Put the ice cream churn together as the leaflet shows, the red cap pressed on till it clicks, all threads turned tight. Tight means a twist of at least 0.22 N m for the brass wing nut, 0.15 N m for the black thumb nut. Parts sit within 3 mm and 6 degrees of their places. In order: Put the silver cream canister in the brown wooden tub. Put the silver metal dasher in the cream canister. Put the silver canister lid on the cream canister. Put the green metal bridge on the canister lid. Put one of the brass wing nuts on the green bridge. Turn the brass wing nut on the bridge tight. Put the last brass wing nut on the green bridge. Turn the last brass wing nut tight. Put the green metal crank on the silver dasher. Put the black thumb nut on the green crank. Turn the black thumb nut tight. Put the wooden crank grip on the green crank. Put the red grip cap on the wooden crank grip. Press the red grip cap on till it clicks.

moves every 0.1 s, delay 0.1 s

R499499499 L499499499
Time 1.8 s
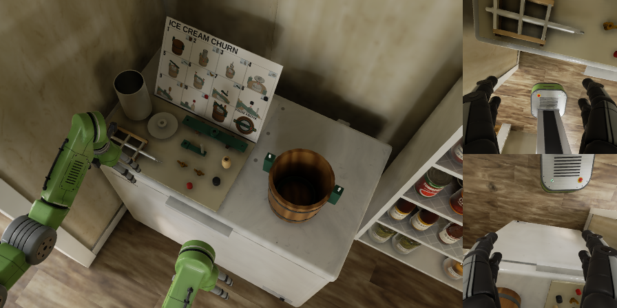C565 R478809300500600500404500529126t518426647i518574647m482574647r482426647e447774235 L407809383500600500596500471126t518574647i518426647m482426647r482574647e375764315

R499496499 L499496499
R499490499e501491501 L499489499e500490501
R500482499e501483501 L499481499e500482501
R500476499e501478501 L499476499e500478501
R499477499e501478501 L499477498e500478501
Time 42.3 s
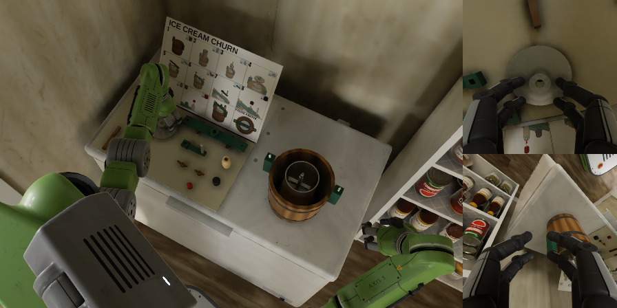C565 R591774326491589544402500479022t518481647i518519647m482519647r482481647e536749261 L439834440500600500427500569046t519531647i518469647m482469647r482531647e432753365

Lt500495500i500505500m500505500r500494500
Lt500495500i500505500m500505500
Lt500495500i500505500m500505500r500494500
Lt500495500i500505500m500505500r500494500
Lt500495500i500505500m500505500r500494500
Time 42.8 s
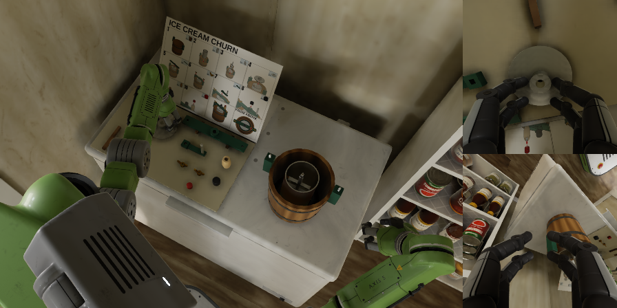C565 R591774326491589544402500479022t518481647i518519647m482519647r482481647e536749261 L439834440500600500427500569034t519525647i518475647m482475647r482525647e432753365

Lt500495500i500505500m500505500r500494500
Lt500499500i500505500m500505500r500494500
Li500501500m500505500r500494500
Lm500505500r500494500
Lm500505500r500494500
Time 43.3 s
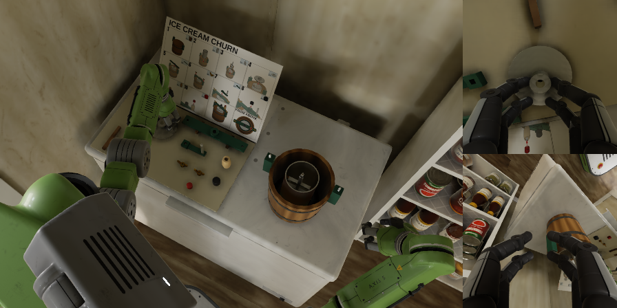C565 R591774326491589544402500479022t518481647i518519647m482519647r482481647e536749261 L439834440500600500427500569029t519523647i518478647m482482647r482516647e432753365

Lm500506500r500494500
Lm500506500r500494500
Lm500506500r500494500
Lm500506500r500494500
Lm500506499
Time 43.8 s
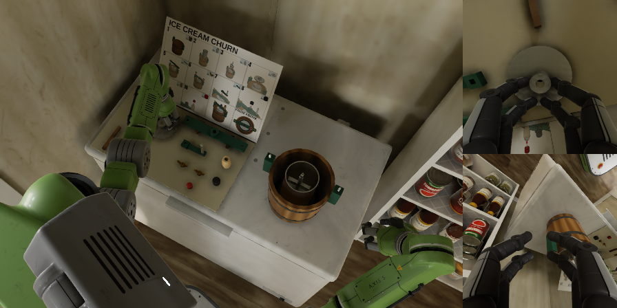C565 R591774326491589544402500479022t518481647i518519647m482519647r482481647e536749261 L439834440500600500427500569029t519523647i518477647m482491647r482507647e432753365

Lt500498499i500503499m500502499r500498499
Lt500491497i500513496m500510495r500489494
Lt500484494i500522491m500519489r500480488
Lt500480492i500528488m500525485r500474484
Lm500524486r500476485
Lm500523487r500476486
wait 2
L504486496
L509474493
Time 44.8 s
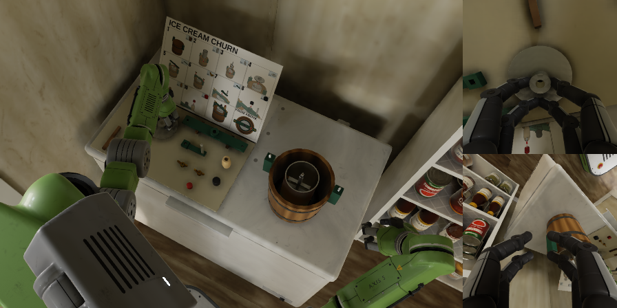C565 R591774326491589544402500479022t518481647i518519647m482519647r482481647e536749261 L439834440500600500427500569025t519520646i518480646m482494645r482504646e432753365

L519466487500501500500
L529463479500503500500
Re501501501 L535462475500505500500e513494482
L537465474499506500500
L538467475499506500500
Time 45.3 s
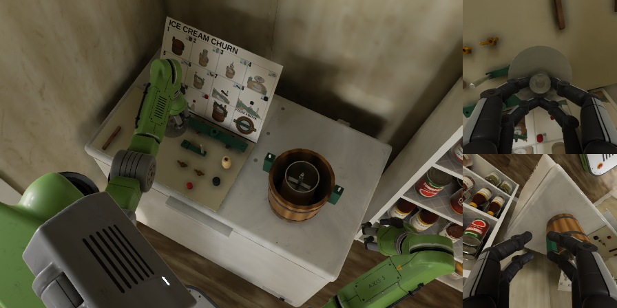C565 R591774326491589544402500479022t518481647i518519647m482519647r482481647e536749261 L453816432500600501431499572025t519520646i518480646m482494645r482504646e436753356

L539469474499507500500
L540469473499508500500
L540469473499509500500
L540470473499509500500
L541471472499509500500
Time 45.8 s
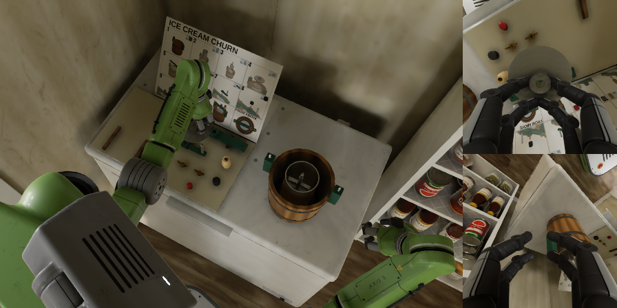C565 R591774326491589544402500479022t518481647i518519647m482519647r482481647e536749262 L474800418500600501441500581025t519520646i518480646m482494645r482504646e443749348

L541472472499510500500
L540473472499510500500
L540474472500510500500
L541475472500510500500
L541475472499509500500
